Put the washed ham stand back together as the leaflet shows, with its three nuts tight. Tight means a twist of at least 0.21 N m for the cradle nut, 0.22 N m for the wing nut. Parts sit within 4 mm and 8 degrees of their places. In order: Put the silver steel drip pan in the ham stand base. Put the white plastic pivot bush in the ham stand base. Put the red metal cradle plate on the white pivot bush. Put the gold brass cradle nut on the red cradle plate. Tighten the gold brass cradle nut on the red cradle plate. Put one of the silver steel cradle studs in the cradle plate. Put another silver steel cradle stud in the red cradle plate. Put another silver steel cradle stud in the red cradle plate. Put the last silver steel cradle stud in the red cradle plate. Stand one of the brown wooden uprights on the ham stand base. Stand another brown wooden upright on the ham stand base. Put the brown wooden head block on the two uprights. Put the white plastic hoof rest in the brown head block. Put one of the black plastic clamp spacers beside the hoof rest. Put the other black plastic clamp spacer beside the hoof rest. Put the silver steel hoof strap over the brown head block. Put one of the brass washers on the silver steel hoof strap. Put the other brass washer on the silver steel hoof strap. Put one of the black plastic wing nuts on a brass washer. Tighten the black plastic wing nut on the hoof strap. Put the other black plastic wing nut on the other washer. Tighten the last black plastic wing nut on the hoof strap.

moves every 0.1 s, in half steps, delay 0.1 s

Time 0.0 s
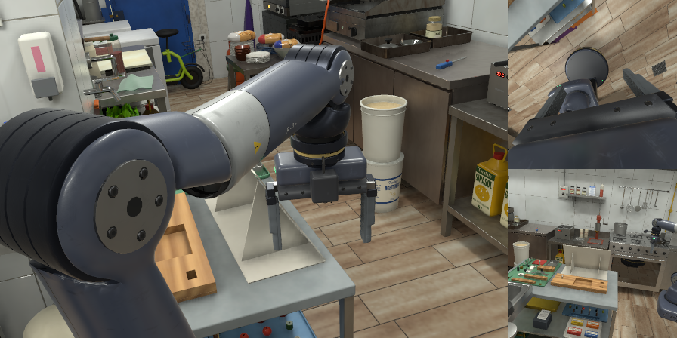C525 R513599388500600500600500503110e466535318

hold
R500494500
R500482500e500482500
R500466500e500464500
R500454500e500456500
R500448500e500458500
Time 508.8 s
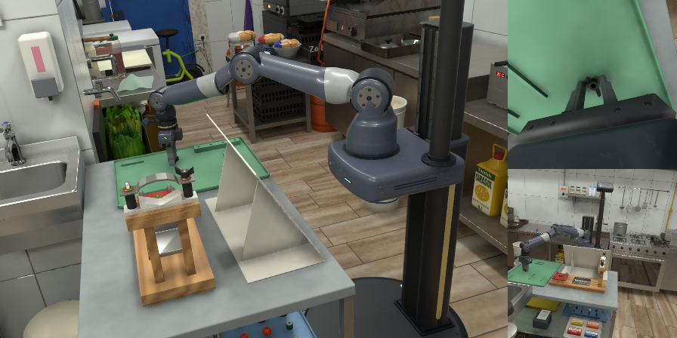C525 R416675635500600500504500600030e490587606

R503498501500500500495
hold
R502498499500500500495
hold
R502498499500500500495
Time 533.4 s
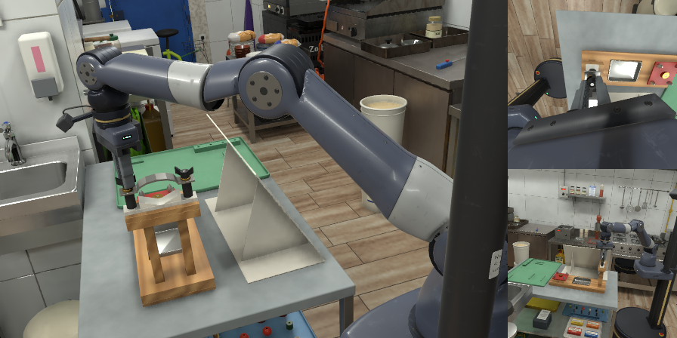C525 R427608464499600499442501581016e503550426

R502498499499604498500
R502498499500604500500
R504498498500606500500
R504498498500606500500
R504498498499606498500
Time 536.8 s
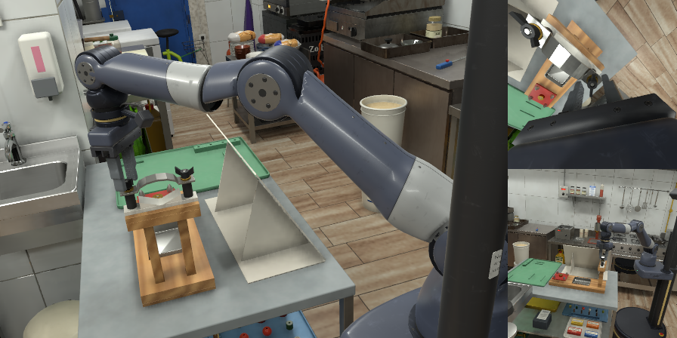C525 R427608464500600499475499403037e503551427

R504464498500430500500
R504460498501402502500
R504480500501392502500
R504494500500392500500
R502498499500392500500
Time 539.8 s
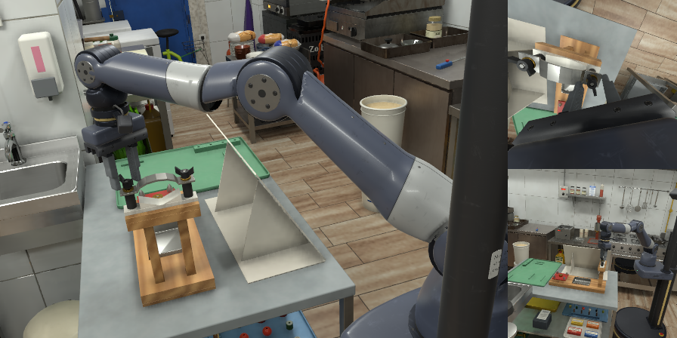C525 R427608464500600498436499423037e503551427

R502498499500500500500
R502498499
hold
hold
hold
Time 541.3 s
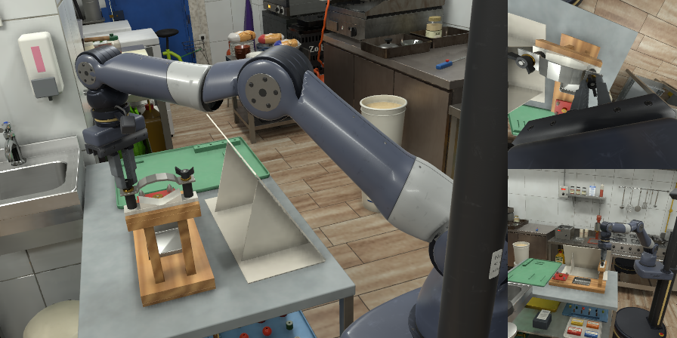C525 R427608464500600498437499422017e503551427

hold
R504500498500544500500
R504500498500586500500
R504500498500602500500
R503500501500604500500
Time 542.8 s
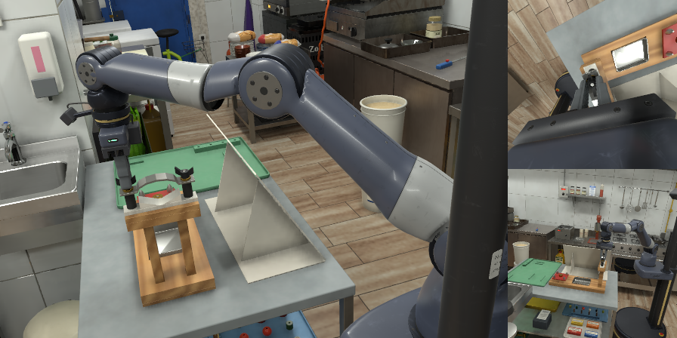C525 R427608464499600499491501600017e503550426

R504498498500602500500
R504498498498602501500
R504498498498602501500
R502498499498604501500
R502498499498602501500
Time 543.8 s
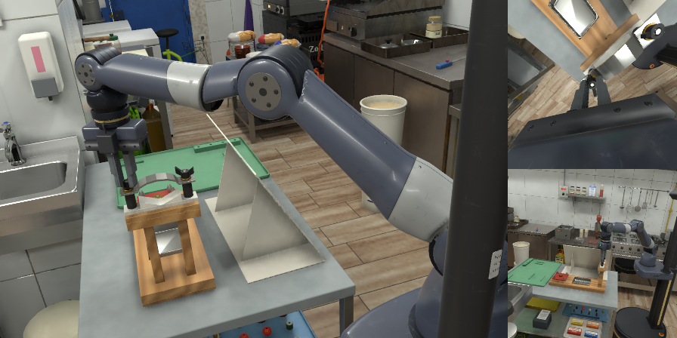C525 R427608464500600500598500481017e503551426

R502498499499602498500
R502498499500602500500
R504498498500602500500
R504498498500602500500
R504498498500602500500
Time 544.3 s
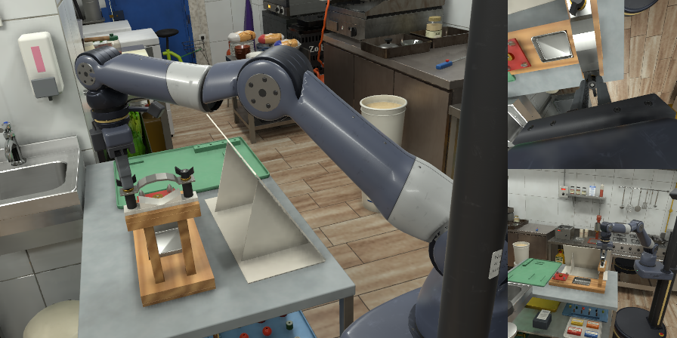C525 R427608464500600499530499405017e503551426

R504498498499596498500
R504498498498560501500
hold
hold
R502498499500500500500
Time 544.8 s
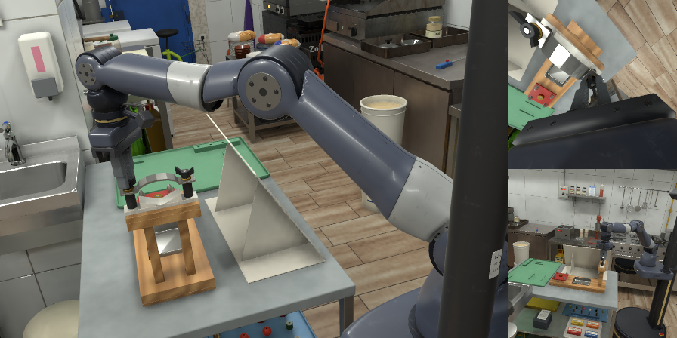C525 R427608464500600499475499403017e503551426

hold
hold
R504498498498500501520
hold
R504498498500500500500
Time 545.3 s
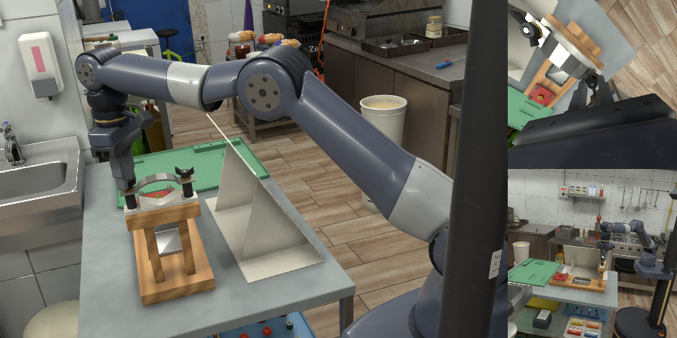C525 R427608464500600498475498403028e503551427

hold
R504494498500492500500
R504474500500454500500
R503458501501412502500
R504468498501396502500
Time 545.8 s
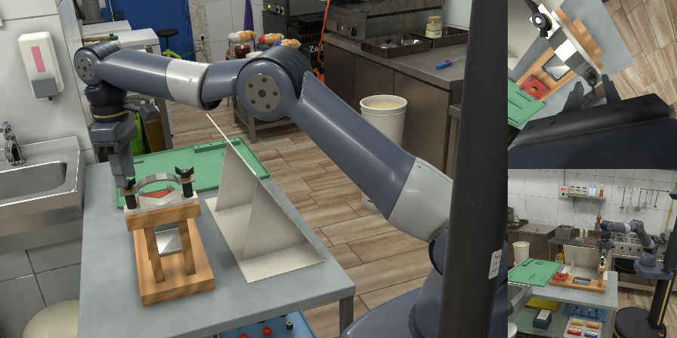C525 R427605464500600498499498400037e503551427

R504488498500392500500
R502498499500390500500
R502500499500390500500
R504498498501390502500
R504498498501390502500
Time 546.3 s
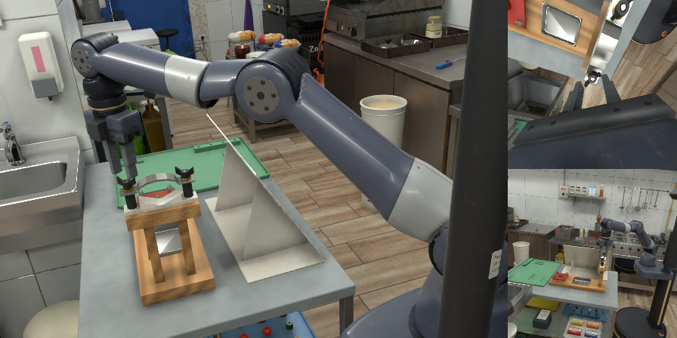C525 R427602464501600499586499449037e502552427

R504496498501390502500
R502498499500390500500
R504498498500392500500
R504500498500390500500
R504498498501390502500
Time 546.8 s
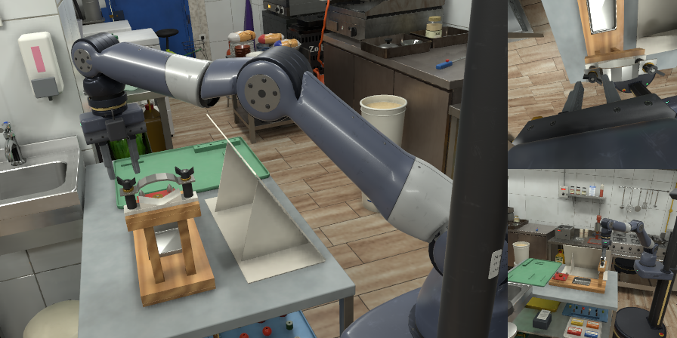C525 R427602464500600499587500549037e503551426

R503498501501392502500
R503496501500390500500
R504498498500390500500
R504500498500390500500
R504498498501392502500
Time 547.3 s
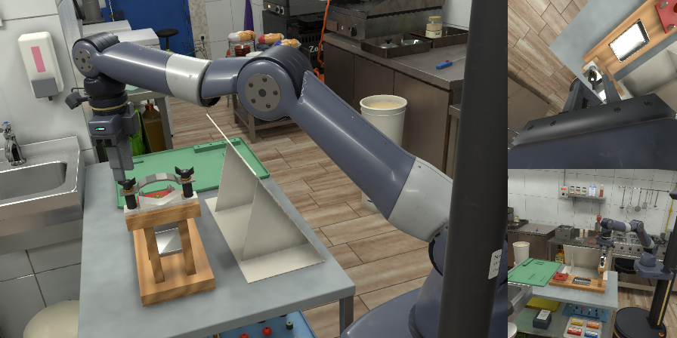C525 R427602464500600499501501600037e503551427

R502498499501390502500
R504496498500392500500
R504498498500390500500
R504498498501390502500
R504498500501390502500
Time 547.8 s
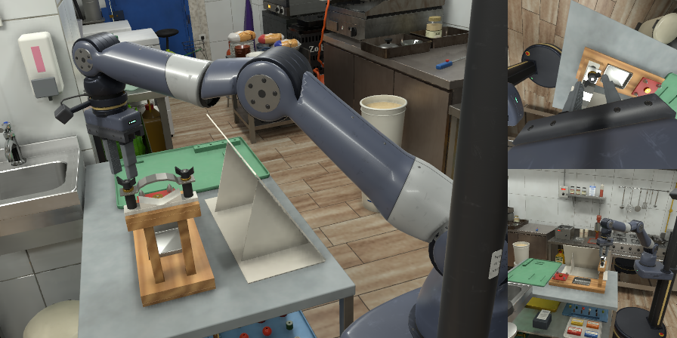C525 R427602464500600498420501560037e502551427

R503498501501390502500
R502498499501392502500
R504502498501390502500
R504522498500392500500
R502538499500398500500
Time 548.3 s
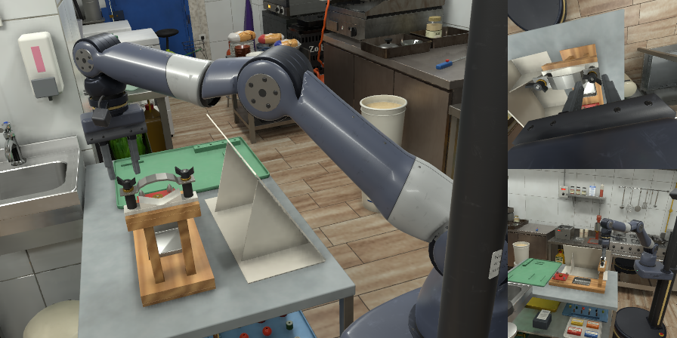C525 R427603464500600498412499452037e503551427

R502528499501436502500
R504508498501476502463
hold
R502500499
hold
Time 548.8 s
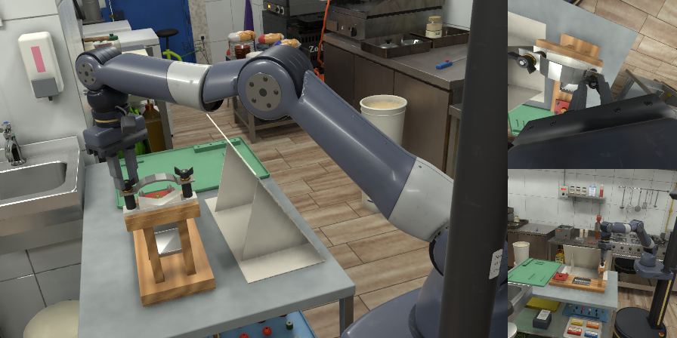C525 R427608464500600498438499421024e503551427

hold
hold
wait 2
R504498498500544500500
R504498498500588500500
R504496498500602500500
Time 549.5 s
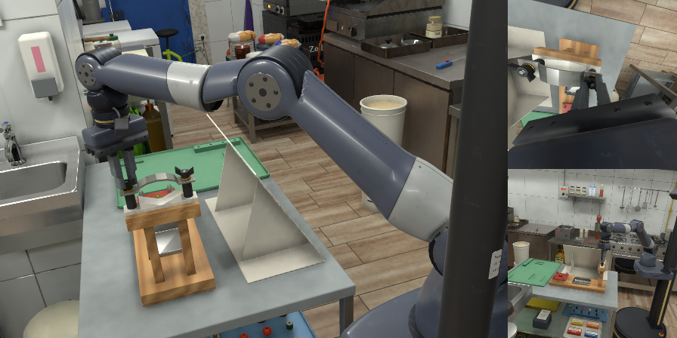C525 R427608464500600499421499438016e503551427

R502496499499600498500
R502496499499602498500
R504496498500602500500
R505496498500602500500
R504496498499604498500
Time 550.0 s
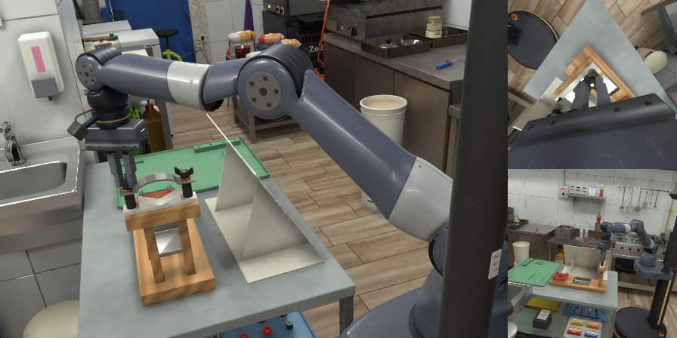C525 R427608464499600499405500530016e503550426

R502496499499602498500
R504496498500602500500
R505496498500602500500
R504496498497602499500
R502496499497602499500
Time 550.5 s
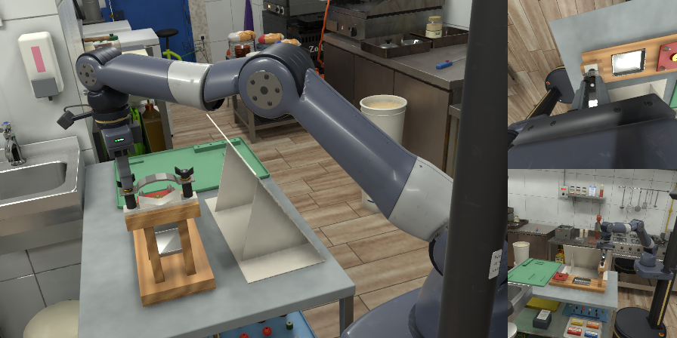C525 R427608464499600499471501596016e503550426

R504498500500604500500
R504498498500602500500
R504496498500602500500
R504496498499602498500
R504496498498602501500
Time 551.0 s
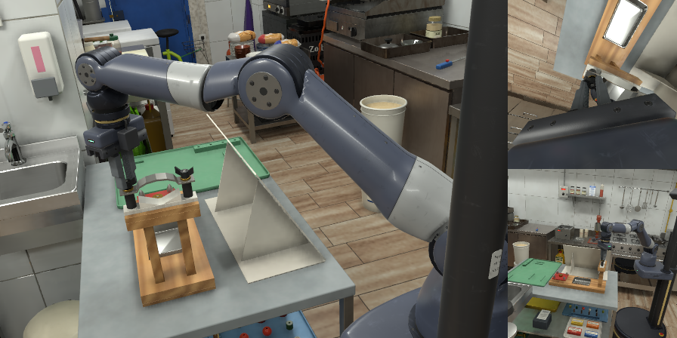C525 R427608464500600500556500583016e503550426

R504496498500600500500
R504496498499602498500
R504498498499602498500
R504496498500604500500
R504496498500602500500
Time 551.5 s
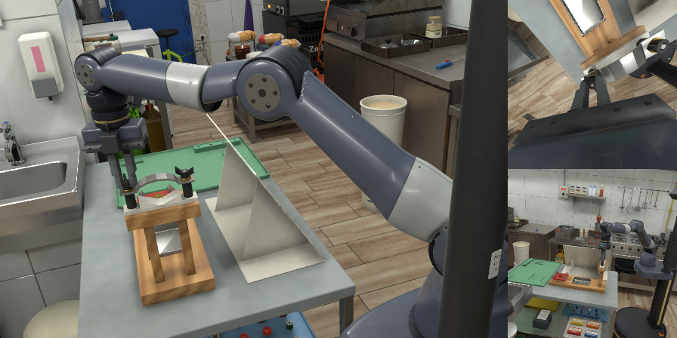C525 R427608464501600499600499490016e503551426

R504496498500602500500
R504496498500602500500
R504496498500604500500
R504496498499602498500
R504496498499602498500
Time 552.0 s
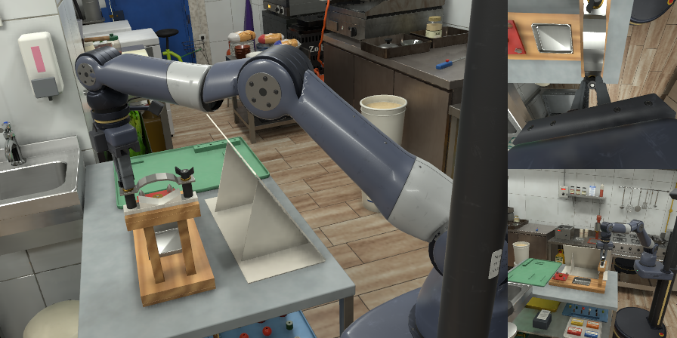C525 R427608464500600499547499412016e503551426

R504496498500602500500
R504496498500596500500
R504496498500560500500
R504498500499520498500
hold
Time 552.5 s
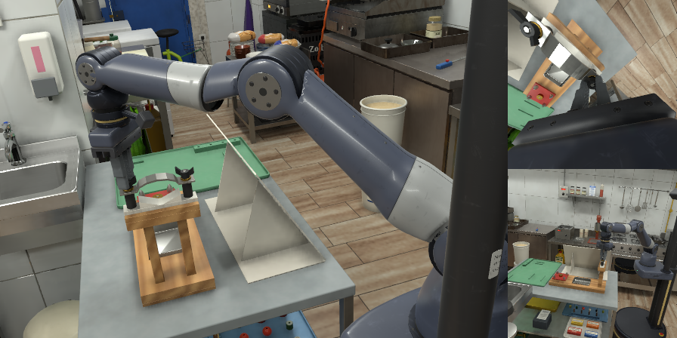C525 R427608464500600499475499403016e503551426

R502496499500500500500
hold
R504496498
R504496498500500500521
R504496498
hold
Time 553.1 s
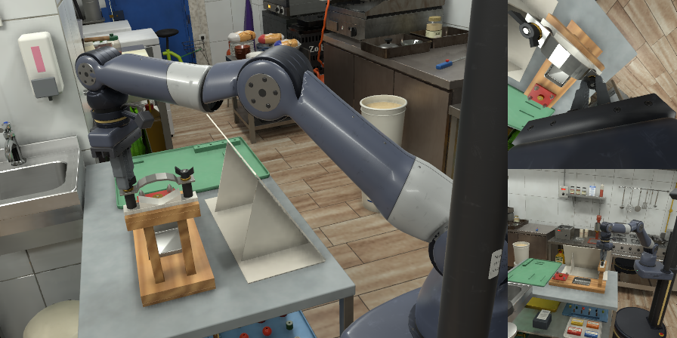C525 R427608464500600498475498403017e503551427

hold
hold
R504484498500470500500
R504462498500422500500
R504462498501392502500
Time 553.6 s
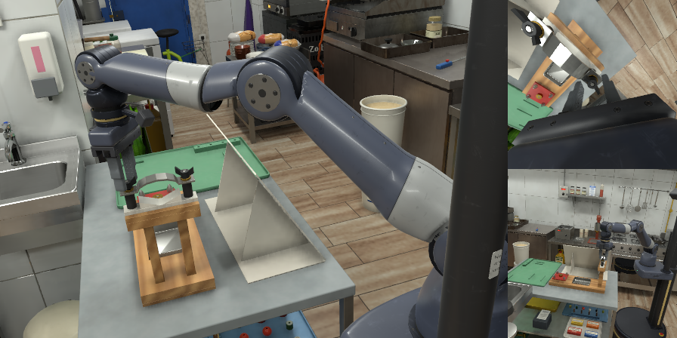C525 R427607464500600498484498401037e503551427

R504482500501384502500
R504494500500382500500
R502498499500386500500
R502498499501384502500
R504498498501384502500
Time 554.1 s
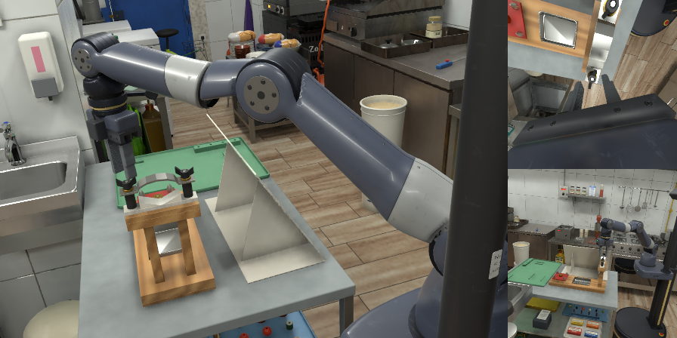C525 R427602464501600499579499439037e502552427

R504498498500384500500
R504498498500384500500
R502498499501384502500
R504498498501384502500
R504498498500384500500
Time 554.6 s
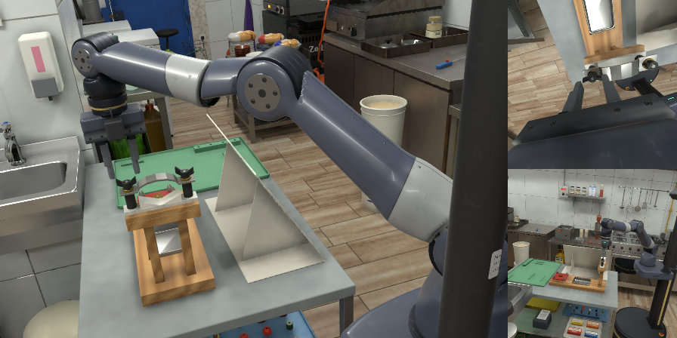C525 R427602464500600499594500533037e503551426

R504498498500382500500
R503498501500386500500
R503498501501384502500
R502512499501384502500
R504534498500386500500
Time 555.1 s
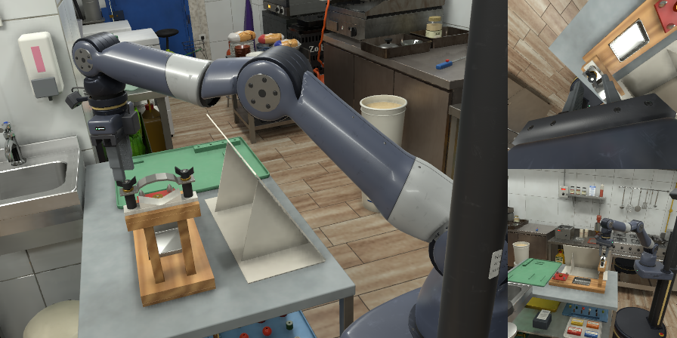C525 R427602464500600499512501599037e503551427

R504536498500414500500
R504516498500462500463
hold
hold
hold
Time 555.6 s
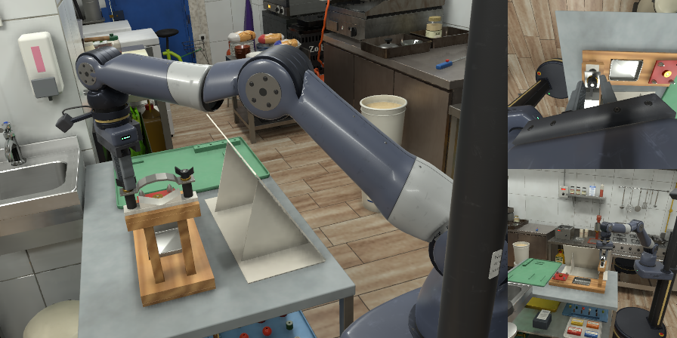C525 R427608464500600498444501583029e503551427

hold
hold
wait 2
R502498499500542500500
R502498499500584500500
R504498498500598500500
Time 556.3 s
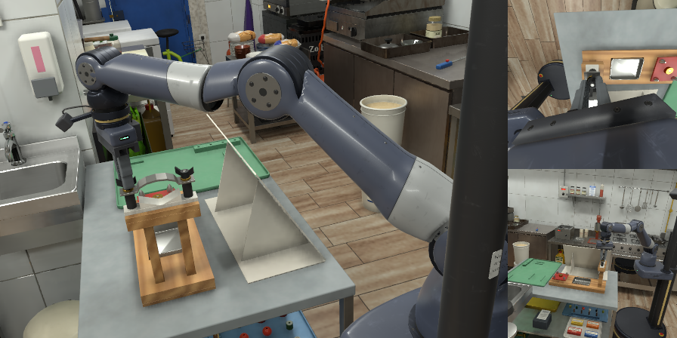C525 R427608464500600499455501589016e503551427

R504498500500598500500
R504498500500600500500
R504498498499598498500
R504498498499600498500
R504498498500600500500
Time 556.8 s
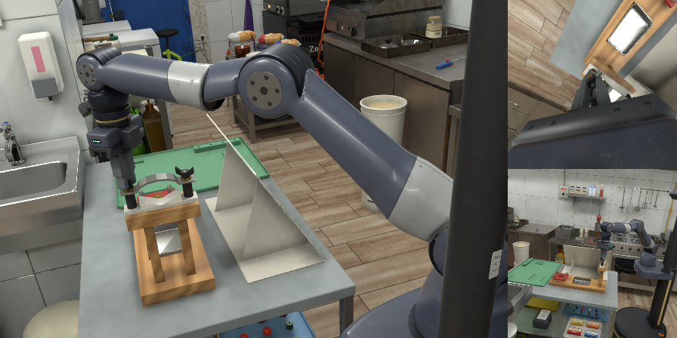C525 R427608464499600499537501593016e503550426

R504496498500600500500
R504496498499600498500
R502496499499598498500
R504496498500598500500
R504496498500600500500
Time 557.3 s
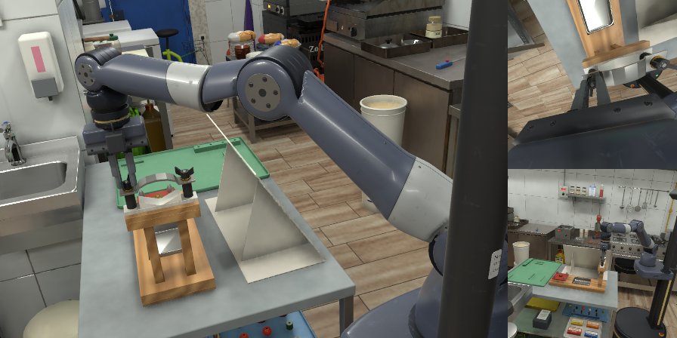C525 R427608464500600499597500524016e503551426

R504496498500592500500
R504496498499558498500
R504496498
hold
R504496498500500500500
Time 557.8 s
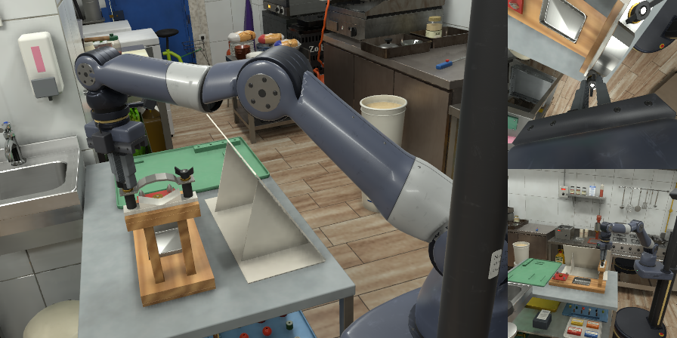C525 R427608464500600499588499453016e503551427

hold
R504496498500502500500
R504496498500516500500
R504496498500532500500
R504496498500538500500
R504496498500538500500
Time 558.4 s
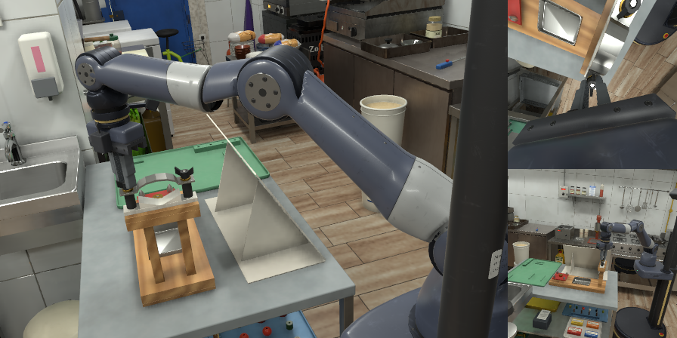C525 R427608464500600499582499442016e503551426

R504496498499538498500
R504496498499538498500
R504496500500538500500
R504496500500540500500
R504496498500540500500
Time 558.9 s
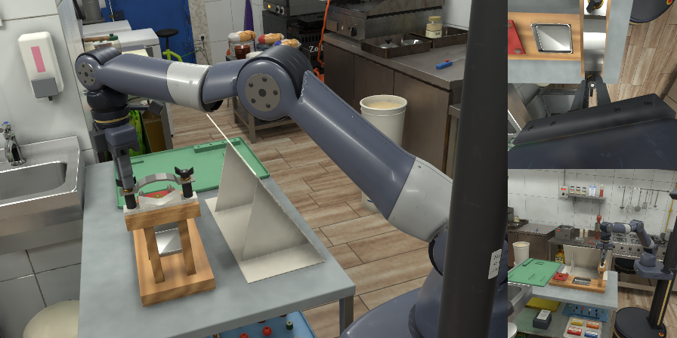C525 R427608464500600498552499415016e503551427

R504498498501538497500
R504496498499538498500
R504496498500538500500
R504496498500538500500
R504496498500538500500
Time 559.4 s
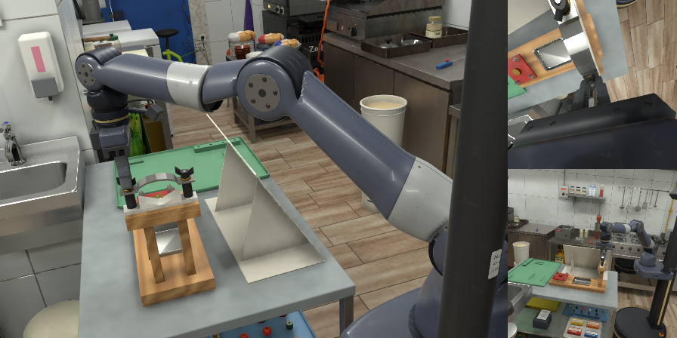C525 R427608464500600499521498402016e503551427

R504498498500538500500
R504496498500538500500
R504496498500538500500
R504496498500536500500
R504496498499522498500
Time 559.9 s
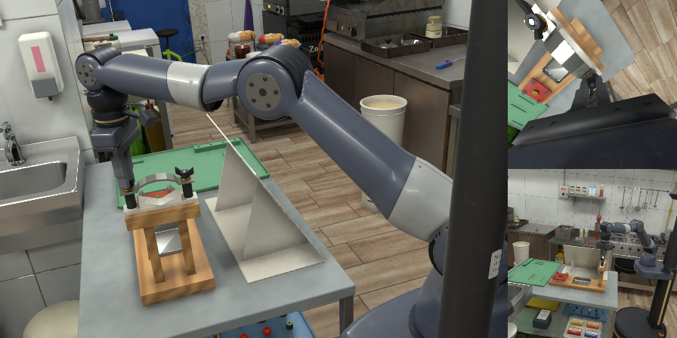C525 R427608464500600499485499401016e503551426

R503496497497508499500
hold
R504498498
R504498498500500500521
hold
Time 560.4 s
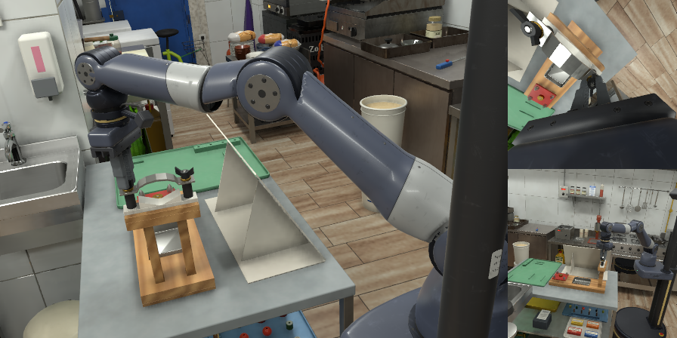C525 R427608464501600498475499403016e503551427

hold
hold
R503494501501492502500
R504476500501452502500
R504458498500410500500
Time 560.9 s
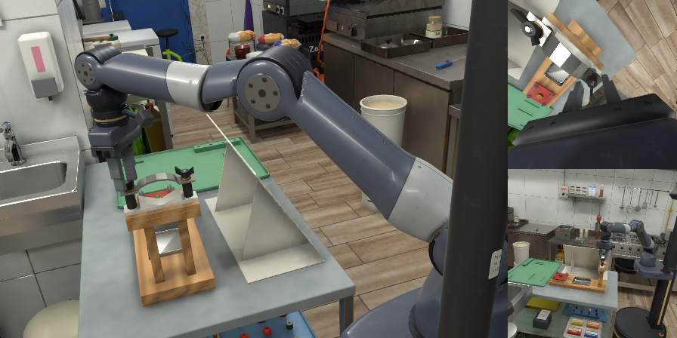C525 R427607464500600499482499402037e503551427

R504466498500390500500
R504488498500388500500
R504498498501388502500
R502498499499386503500
R502498499500388500500
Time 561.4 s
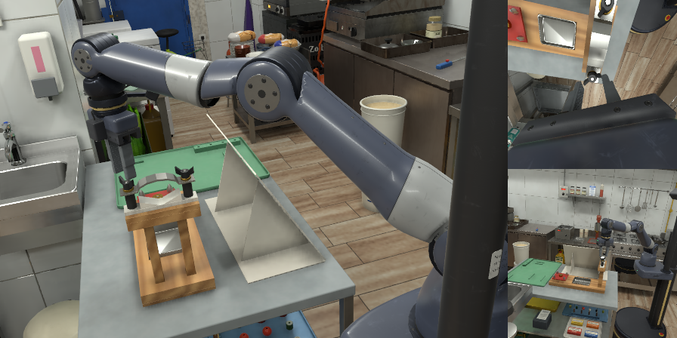C525 R427602464500600499575499434037e502551427

R504500500500388500500
R504498498500386500500
R504496498501386502500
R502498499501388502500
R504502498501388502500
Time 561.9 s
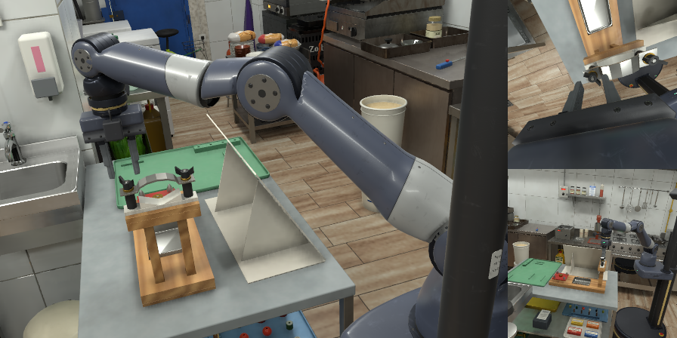C525 R427602464500600500594500535037e503551426

R502522499500386500500
R502536499500396500500
R502530499500434500500
R504508500500478500463
hold
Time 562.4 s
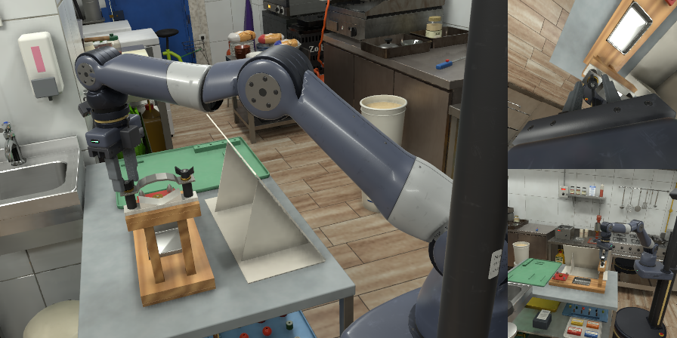C525 R427608464500600499538501592037e503551426

hold
hold
hold
hold
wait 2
R504498498500518500500
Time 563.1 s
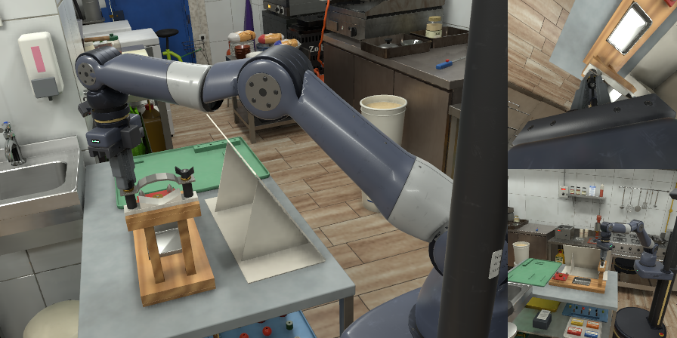C525 R427608464500600499537501593017e503551426

R504498498500534500500
R504498498500540500500
R504498498500540500500
R504498498498532501500
R504498498498520501500
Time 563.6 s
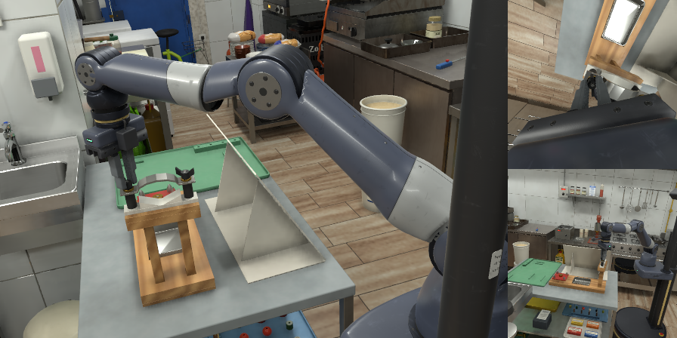C525 R427608464500600500564500577017e503550426

R504498498500516500500
R503498497500516500500
R504498498500500500500
hold
hold
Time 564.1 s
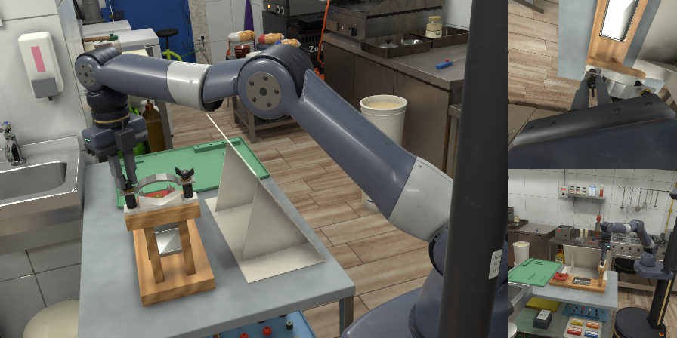C525 R427608464500600500570500571017e503550426

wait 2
R502498499500506500500
R502498499500514500500
R504498498500518500500
R504498498500520500500
R504498498500516500500
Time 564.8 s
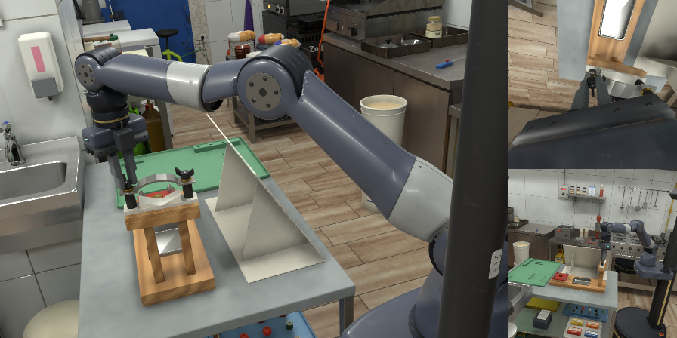C525 R427608464500600500575500567017e503551426

R504498498500510500500
R504498498500508500500
R504498498500508500500
R504498498500508500500
R504498498500508500500
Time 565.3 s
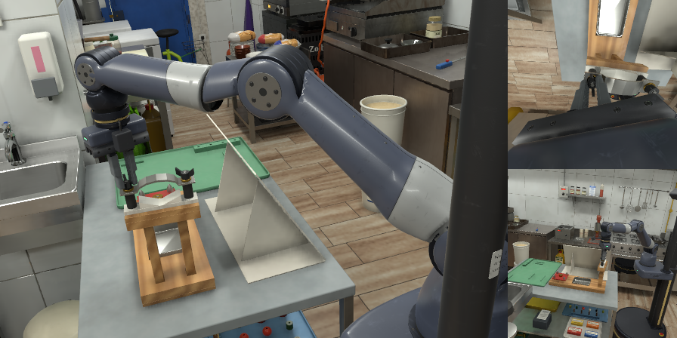C525 R427608464500600500580500560017e503551426

R502498499500508500500
R503498501500508500500
R504498500500508500500
R504498498500508500500
R504498498500508500500
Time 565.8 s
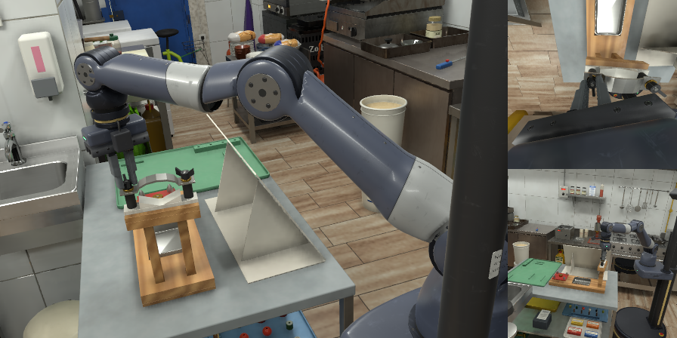C525 R427608464500600500583500555017e503551426

R502498499500510500500
R502498499500514500500
R504498498501518502500
R504498498501518502500
R504498498500520500500
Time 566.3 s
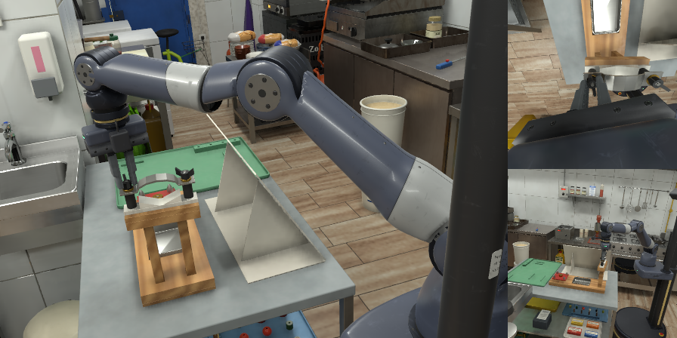C525 R427608464500600500589500546017e503551426

R502498499498520501500
R502498499498520501500
R504498498500520500500
R504498498500518500500
R504498498500518500500
